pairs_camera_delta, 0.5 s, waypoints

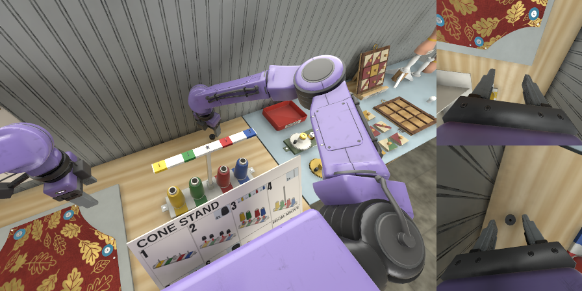R -28 -66 765, 14 41 90, 82 46 -34, 54. L -349 125 483, 0 59 81, -42 -73 54, 59. Base. Head -25 54. Camera 636, 0 -59 -81

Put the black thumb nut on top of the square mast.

R: position x=-1 y=+24 z=+30 rotation rx=-0.1 ry=+0.1 rz=+0.0 | L: position x=+0 y=+0 z=+0
